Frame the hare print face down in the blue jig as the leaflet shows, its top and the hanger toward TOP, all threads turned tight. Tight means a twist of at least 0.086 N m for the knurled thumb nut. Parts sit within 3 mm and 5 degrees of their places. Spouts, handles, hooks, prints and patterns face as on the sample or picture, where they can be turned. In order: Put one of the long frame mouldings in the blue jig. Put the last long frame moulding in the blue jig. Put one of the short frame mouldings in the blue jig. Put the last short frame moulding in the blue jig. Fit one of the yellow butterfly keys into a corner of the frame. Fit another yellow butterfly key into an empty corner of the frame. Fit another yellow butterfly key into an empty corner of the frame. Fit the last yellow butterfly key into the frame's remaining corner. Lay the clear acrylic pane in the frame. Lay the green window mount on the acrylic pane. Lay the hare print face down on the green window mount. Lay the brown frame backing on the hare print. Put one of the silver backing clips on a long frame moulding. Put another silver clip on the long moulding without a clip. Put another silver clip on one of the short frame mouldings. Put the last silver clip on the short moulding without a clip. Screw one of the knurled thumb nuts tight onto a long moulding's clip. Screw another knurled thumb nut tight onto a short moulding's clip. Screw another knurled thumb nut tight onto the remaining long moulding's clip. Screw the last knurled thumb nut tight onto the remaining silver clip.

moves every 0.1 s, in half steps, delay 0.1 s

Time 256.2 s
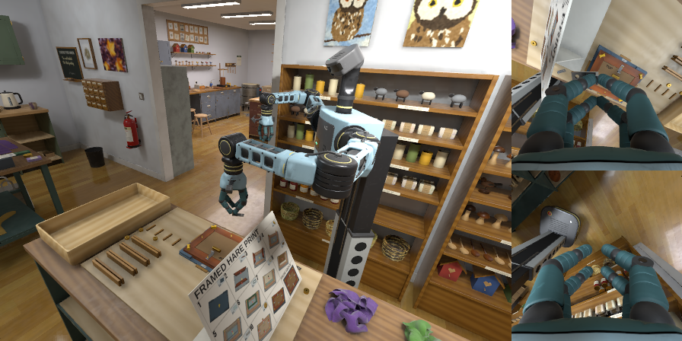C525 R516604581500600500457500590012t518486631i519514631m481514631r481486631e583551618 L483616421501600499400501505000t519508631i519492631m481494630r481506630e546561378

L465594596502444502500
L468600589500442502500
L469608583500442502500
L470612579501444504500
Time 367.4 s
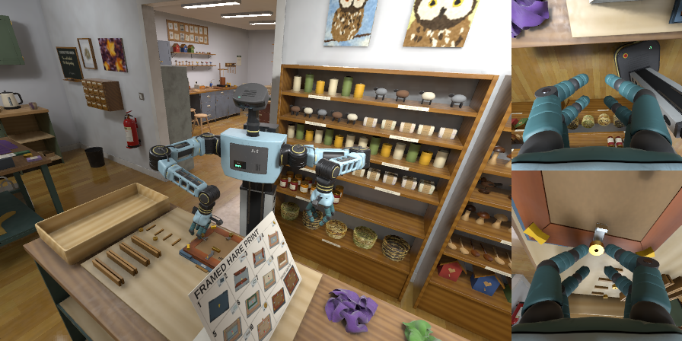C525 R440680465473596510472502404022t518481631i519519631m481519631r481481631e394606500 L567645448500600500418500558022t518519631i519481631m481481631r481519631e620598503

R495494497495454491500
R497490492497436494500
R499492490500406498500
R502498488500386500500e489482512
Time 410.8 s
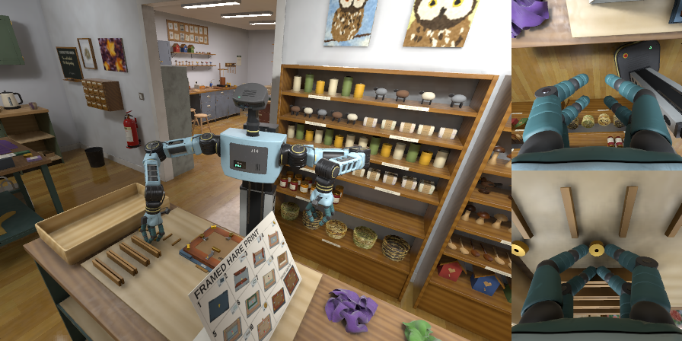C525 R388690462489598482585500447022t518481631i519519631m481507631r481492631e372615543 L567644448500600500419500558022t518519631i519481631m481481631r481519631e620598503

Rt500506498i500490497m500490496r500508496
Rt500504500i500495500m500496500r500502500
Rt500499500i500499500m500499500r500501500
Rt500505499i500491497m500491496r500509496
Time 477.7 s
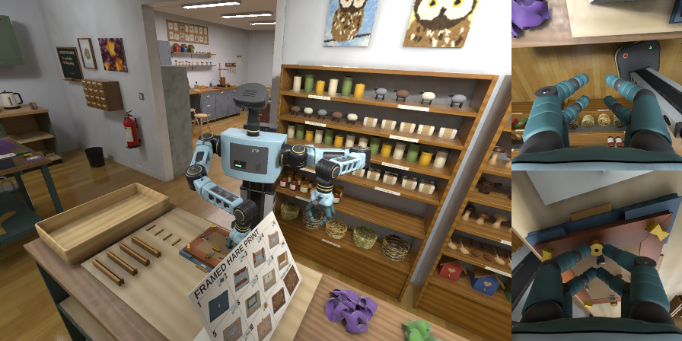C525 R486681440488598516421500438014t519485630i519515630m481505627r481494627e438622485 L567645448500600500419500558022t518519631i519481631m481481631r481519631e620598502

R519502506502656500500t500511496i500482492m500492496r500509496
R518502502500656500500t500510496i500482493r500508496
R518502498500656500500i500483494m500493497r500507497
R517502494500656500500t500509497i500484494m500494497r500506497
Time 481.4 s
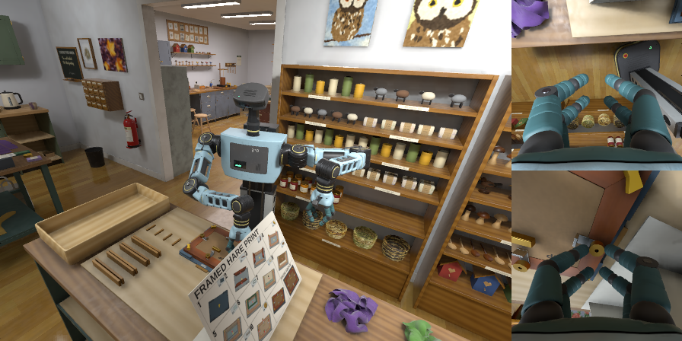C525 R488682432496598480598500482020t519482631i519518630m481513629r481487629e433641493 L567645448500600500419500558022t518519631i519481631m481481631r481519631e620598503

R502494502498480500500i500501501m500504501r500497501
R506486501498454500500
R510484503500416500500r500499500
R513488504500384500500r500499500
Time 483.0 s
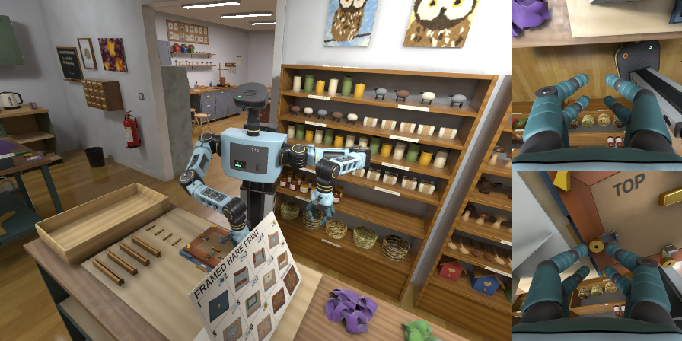C525 R492680440515598515429500571023t519481631i519519631m481519631r481481631e431629488 L567644448500600500419500558022t518519631i519481631m481481631r481519631e620598503

R479498507500344500500
R478498503500346500500
R480498499500346500500
R481498494500346500500
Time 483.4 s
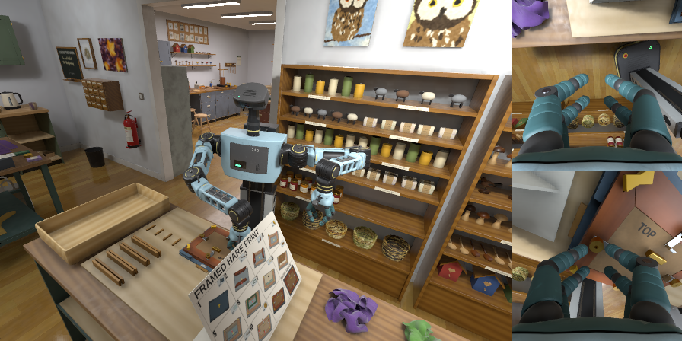C525 R488680441498598521400500490023t519481631i519519631m481519631r481481631e437623485 L567645448500600500418500558022t518519631i519481631m481481631r481519631e620598503

R483498490500346500500
R484498486500346500500
R490498485500346500500e492486497
R492498483500346500500e482488498
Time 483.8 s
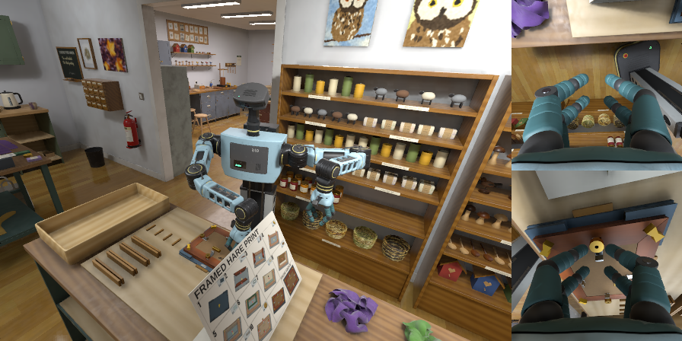C525 R485680439483598512443500418023t519481631i519519631m481519631r481481631e438619484 L567645448500600500419500558022t518519631i519481631m481481631r481519631e620598503

R498502482500346500500
R500504482500346500500
R504506485500362500500
R507506491500384500500
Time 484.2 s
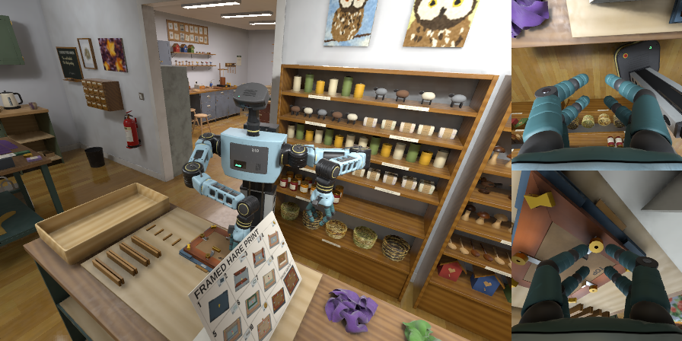C525 R485680435480598494527500404023t519481631i519519631m481519631r481481631e434617484 L567645448500600500419500558022t518519631i519481631m481481631r481519631e620598503

R507506495500420500500
hold
hold
R498500502500496500500
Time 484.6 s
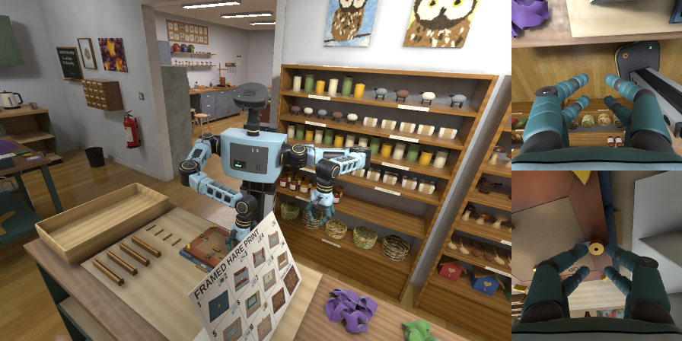C525 R486681433486598485572500431023t519481631i519519631m481519631r481481631e431616484 L567645448500600500419500558022t518519631i519481631m481481631r481519631e620598503

hold
hold
Rt500504500i500495500m500495500r500505500
R499502504500504500500
R495502505500528500500t500501500i500498499m500499500r500501500
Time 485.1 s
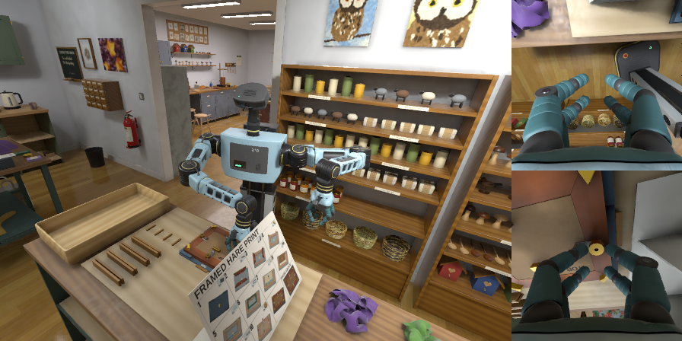C525 R486681433486598485574500433021t519482631i519519631m481518631r481482631e431616484 L567645448500600500418500558022t518519631i519481631m481481631r481519631e620598503

R493502509500556500500t500507497i500488495m500490496r500510496
R492500513500596500500t500513494i500478489m500480490r500519490
R492498517498624500500t500514493i500476488m500479489r500521489
R493498521498644500500t500514495i500477490m500485493r500515493e533520502
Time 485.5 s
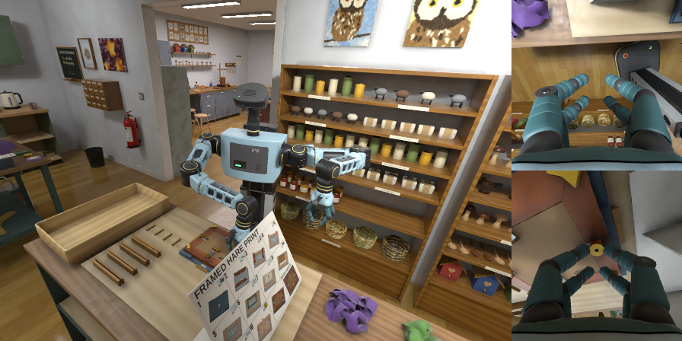C525 R485682434483598489554500416015t518485630i519515630m481508628r481492628e433617484 L567645448500600500419500558022t518519631i519481631m481481631r481519631e620598503

R497498525498650500500m500489495r500511495e529524504
R501498524500654500500
R505498524500654500500t500513495i500479491
R509498519500654500500t500511496i500480492m500491496r500509496
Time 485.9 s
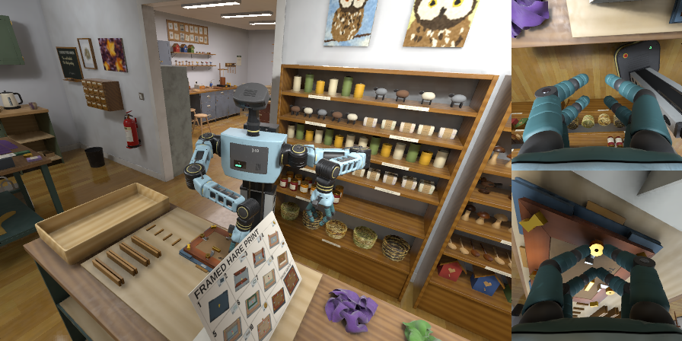C525 R485682438480598505475500403014t518485630i519515631m481505627r481494627e437620484 L567645448500600500419500558022t518519631i519481631m481481631r481519631e620598503

R513500518500654500500t500510496i500482493m500493497r500507497
R516498514500654500500i500483493m500494497r500506497
R517500510500654500500t500509497i500485494m500495498r500505498
R519500506500654500500t500508497m500496498r500504498
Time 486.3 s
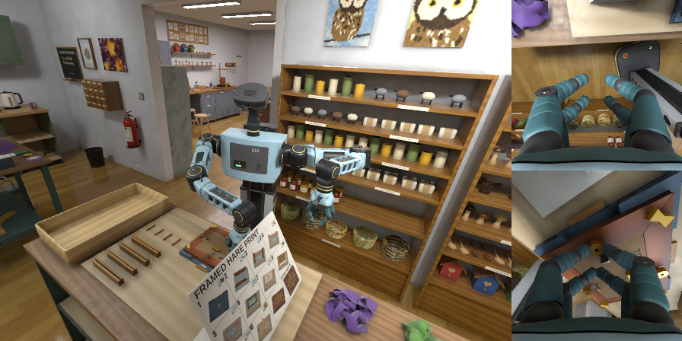C525 R487682441491598519410500457014t518485630i519515631m481506627r481494627e438623485 L567645447500600500419500558022t518519631i519481631m481481631r481519631e620598503

R518500502500654500500i500486494e475532511
R518500498500654500500i500487495m500497499r500503499e472534514
R515500492500656500500t500507498e470536516
R513498488500656500500
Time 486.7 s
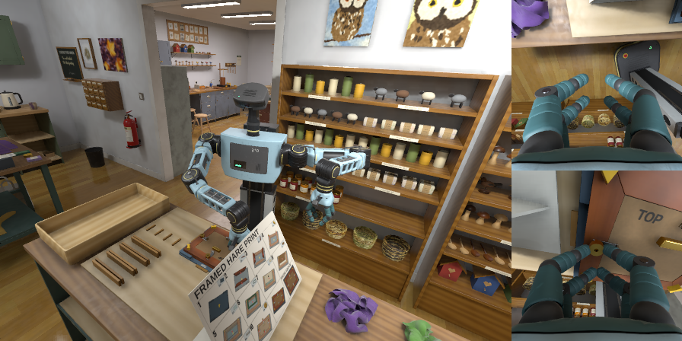C525 R491682441508598519409500541015t518484630i519515631m481506628r481493628e434627487 L567645448500600500419500558022t518519631i519481631m481481631r481519631e620598503

R510498486500656500500
R506500483500654498500
R502500484500654498500i500489496m500498499r500502499
R498500482500654498500t501507498
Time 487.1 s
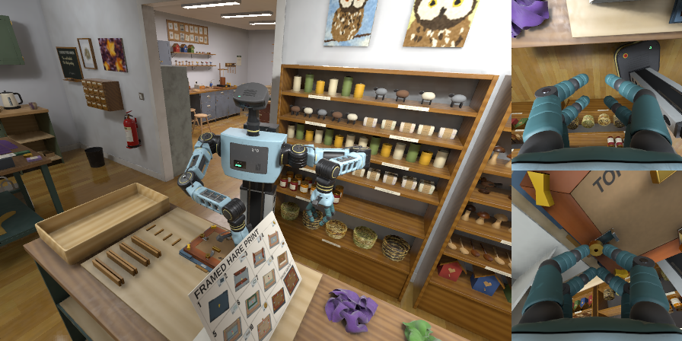C525 R493682438519598505474500597015t518484631i519515631m481506628r481493628e429632490 L567645448500600500418500558022t518519631i519481631m481481631r481519631e620598503

R494500483500654498500i500490496m500499499e498528514
R490500483500654500500r500501499e508528513
R486500486500656500500t500506498r500501500e518528512
R483500490500656500500
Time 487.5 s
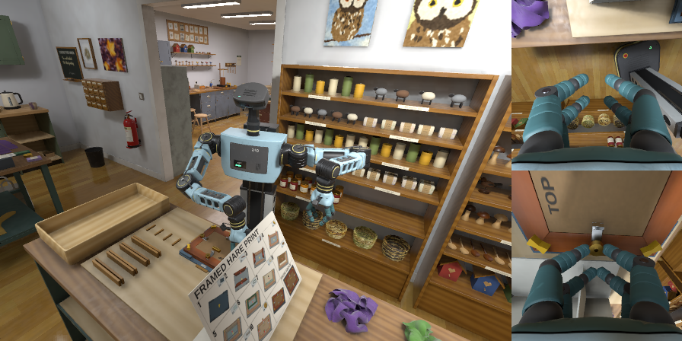C525 R492682434517598488557500582015t519484631i519515631m481507628r481493628e427637492 L567645448500600500418500558022t518519631i519481631m481481631r481519631e620598503

R481500494500652498500
R482500498500632498500
R484500502500606500500
R488500504500568500500
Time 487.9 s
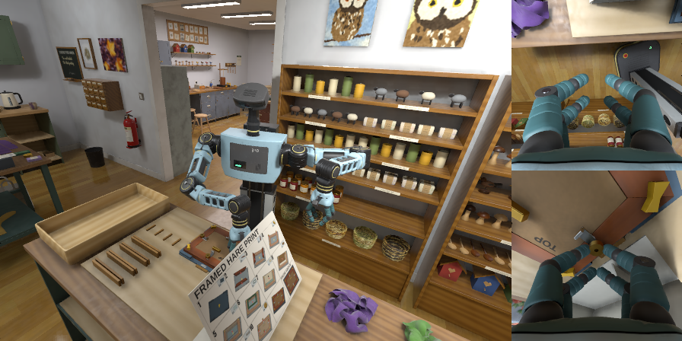C525 R489682432503598480599500512015t518484631i519515631m481507628r481493628e431640493 L567645448500600500418500558022t518519631i519481631m481481631r481519631e620598502

hold
R497498505498512500500
hold
hold
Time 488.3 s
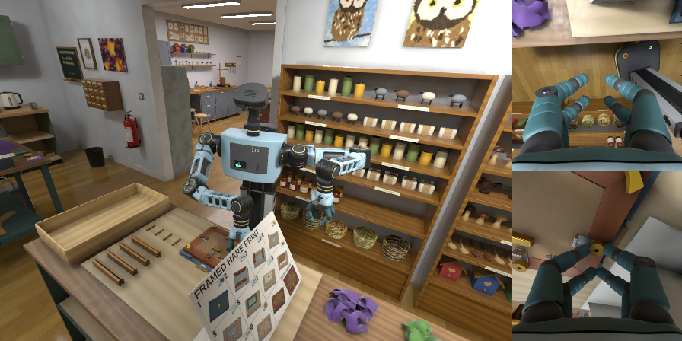C525 R488682432497598480598500482015t518484631i519515631m481507628r481493628e433641494 L567645447500600500418500558022t518519631i519481631m481481631r481519631e620598502

R498500502500500500500
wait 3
Rt500503499i500495499m500499500
Rt500499500i500499500m500501500r500501500
Rt500498500i500502500m500502500r500498500
Rt500497500i500503500m500503500r500497500
Rr500497500
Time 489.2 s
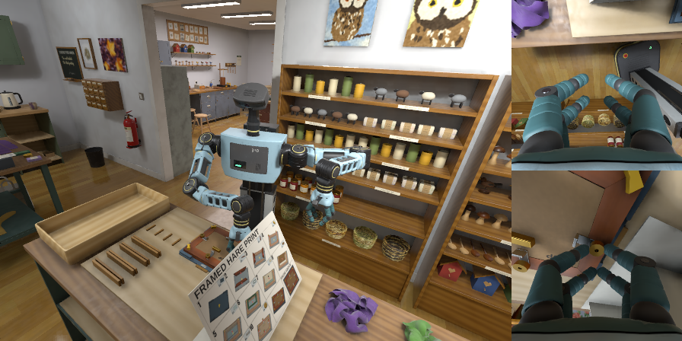C525 R488682432496598480598500482019t518483631i519517631m481508628r481492628e433641494 L567645448500600500419500558022t518519631i519481631m481481631r481519631e620598503

Rt500499500
Rm500505501r500494501
Rm500507502r500493502
Rm500507502r500493502
Rm500505502
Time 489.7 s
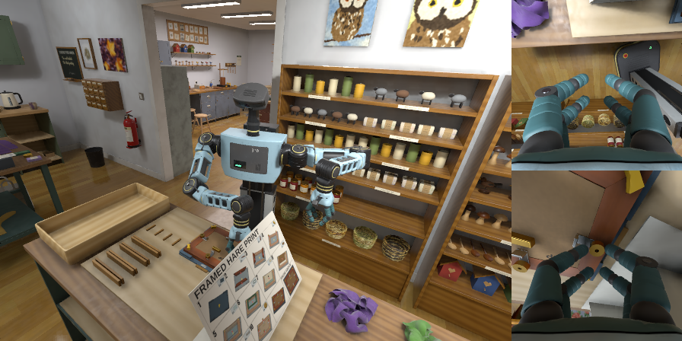C525 R488682432496598480598500482022t518481631i519519631m481513629r481486629e433641494 L567645448500600500419500558022t518519631i519481631m481481631r481519631e620598503

R500492502500486500500m500504501r500497501
R504484501500460500500m500502501
R510482503500424500500
R515486504500388500500m500501501
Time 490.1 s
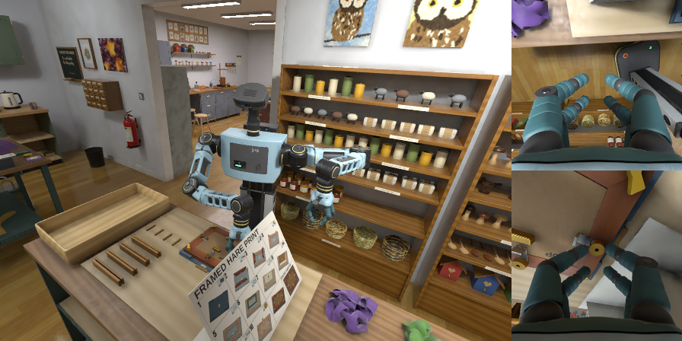C525 R488681432498598480599500489022t518481631i519519631m481518630r481482631e433641493 L567645448500600500419500558022t518519631i519481631m481481631r481519631e620598503

R515494508500364500500
R515496510500352498500r500499500
R514498516500348498500
R511498519500346498500
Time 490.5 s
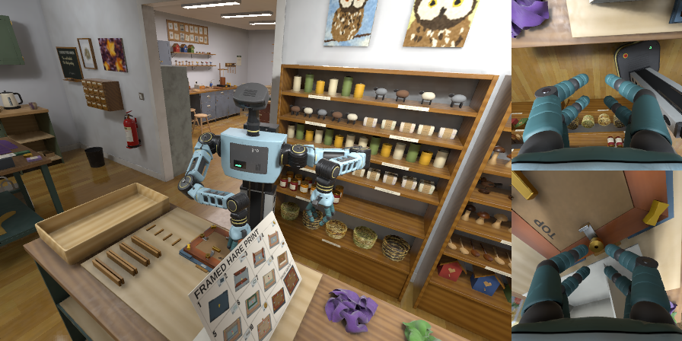C525 R491680433511598483584500554022t518481631i519519631m481519631r481482631e428637492 L567645448500600500419500558022t518519631i519481631m481481631r481519631e620598503

R507498521500346500500e503480490
R503498522500346500500
R499498522500346500500
R495498523500346498500
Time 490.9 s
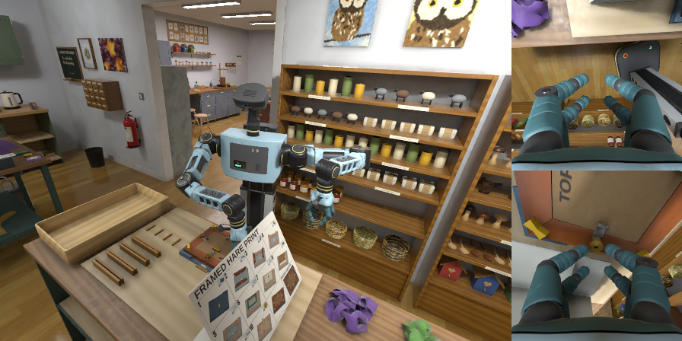C525 R493680436520598498513499599022t518481631i519519631m481519631r481481631e427634490 L567645448500600500419500558022t518519631i519481631m481481631r481519631e620598503

R491498521500344498500
R487498520500344498500
R482498517500346500500
R480498513500346500500
